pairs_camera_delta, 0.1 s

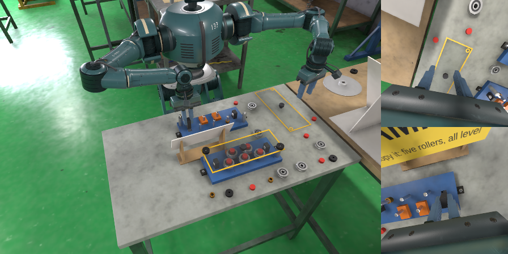R -9 -25 1034, 10 80 60, -94 27 -20, 15. L 476 -141 1037, 3 69 72, -87 38 -32, 45. Base. Camera 1656, -3 -69 -72

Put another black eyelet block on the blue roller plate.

R: position x=+1 y=+2 z=+2 rotation rx=+0.0 ry=+0.0 rz=+0.0 grip=-10 | L: position x=+0 y=+0 z=+0 | base forward=+0 left=+0 turn_left=+0.0
